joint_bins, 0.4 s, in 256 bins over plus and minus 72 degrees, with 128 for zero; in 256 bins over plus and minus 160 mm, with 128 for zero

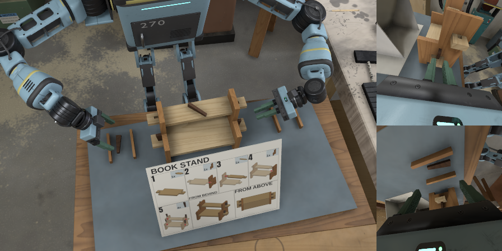R joints 104 68 -95 107 108 -60 128, 465 -275 128, 7 50 -86, -99 12 -1, 96. L joints 75 61 -63 83 140 -69 -88, 503 264 154, 0 -91 -42, -100 0 0, 17. Torso joints 459. Base. Camera 1063 -107 1227, -46 9 -88, 20 98 0

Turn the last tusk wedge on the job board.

123 129 122 125 127 137 121 222 128 128 128 128 128 128 128 39 128 128 128 128
